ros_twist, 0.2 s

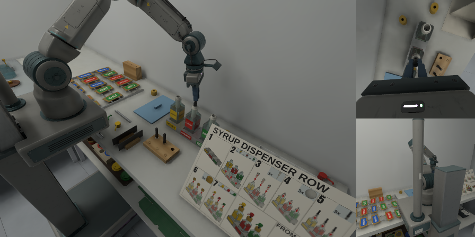R 477 -347 229, 7 -16 -99, -91 -41 0, 11. Base. Camera -74 -706 648, 59 49 -64, 67 -74 6

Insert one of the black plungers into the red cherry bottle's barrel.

twist: {linear: {x: 0.000, y: -0.002, z: -0.051}, angular: {x: 0.00, y: 0.00, z: 0.00}}
gripper: {position: 0.000}
cmd_vel: {linear: {x: 0.000, y: 0.000}, angular: {z: 0.00}}
